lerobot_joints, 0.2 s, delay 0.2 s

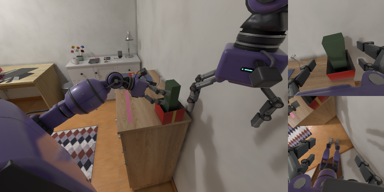R joints 159 50 -123 112 141 -64 62, 414 2 316, 0 0 -100, 0 -100 0, 128. L joints 22 63 2 111 -92 44 -22, 604 257 198, 70 -60 -39, -65 -76 0, 128. Torso joints 523. Camera 113 48 531, 69 44 -57, 54 -84 0
{"right_j1.pos": 159.0, "right_j2.pos": 49.8, "right_j3.pos": -122.7, "right_j4.pos": 111.7, "right_j5.pos": 141.1, "right_j6.pos": -63.9, "right_j7.pos": 62.4, "right_grip.pos": 100, "left_j1.pos": 22.4, "left_j2.pos": 62.8, "left_j3.pos": 2.3, "left_j4.pos": 110.7, "left_j5.pos": -92.0, "left_j6.pos": 44.3, "left_j7.pos": -21.8, "left_grip.pos": 100, "t1.pos": 522.6}

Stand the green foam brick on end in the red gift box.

{"right_j1.pos": 158.9, "right_j2.pos": 49.8, "right_j3.pos": -122.8, "right_j4.pos": 111.7, "right_j5.pos": 141.1, "right_j6.pos": -63.9, "right_j7.pos": 62.4, "right_grip.pos": 100, "left_j1.pos": 15.2, "left_j2.pos": 68.5, "left_j3.pos": 14.4, "left_j4.pos": 114.4, "left_j5.pos": -83.3, "left_j6.pos": 48.2, "left_j7.pos": -21.9, "left_grip.pos": 100, "t1.pos": 522.6}
